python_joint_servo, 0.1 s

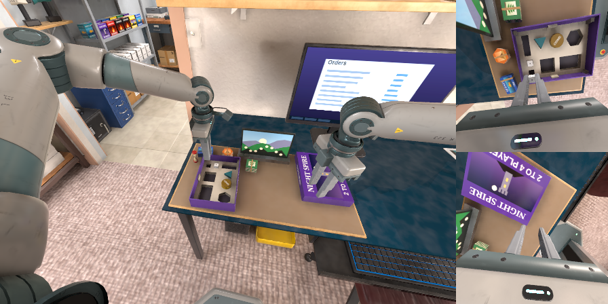R joints 101 44 -104 123 -87 81 -34, 504 -198 117, 0 0 -100, -93 -36 0, 36. L joints 107 35 -118 104 100 -69 -22, 598 190 94, 0 0 -100, -100 -6 0, 17. Torso joints 610. Base. Camera 136 16 588, 70 14 -70, 19 -98 0
right.servo_j([1.763, 0.771, -1.812, 2.139, -1.511, 1.407, -0.594])
right.gripper.move(0.036)
left.servo_j([1.872, 0.607, -2.067, 1.818, 1.742, -1.205, -0.389])
left.gripper.move(0.017)
torso.move(0.610)
base.move(0.000, 0.000, 0.000)

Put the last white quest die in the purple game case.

right.servo_j([1.762, 0.771, -1.812, 2.138, -1.511, 1.407, -0.594])
left.servo_j([1.867, 0.606, -2.068, 1.814, 1.739, -1.202, -0.389])
left.gripper.move(0.014)
